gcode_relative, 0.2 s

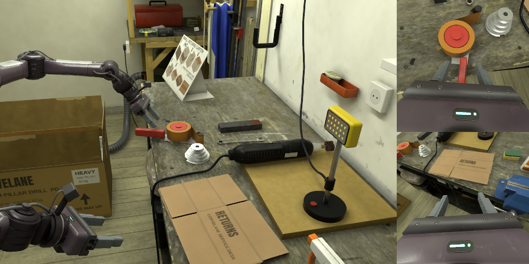R 461 -268 195, 69 41 -59, 50 -87 -3, 70. L 644 468 88, 59 -19 -79, -32 -95 0, 60. Base. Camera 530 -868 765, 20 85 -48, 98 -22 1

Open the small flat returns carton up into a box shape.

T1 G91 G1 X41.5 Y1.2 Z-13.3 A1.6 B2.2 C-3.1 S70.3
T2 G91 G1 X-7.0 Y-25.4 Z23.7 A-0.2 B-0.7 C1.0 S100.4
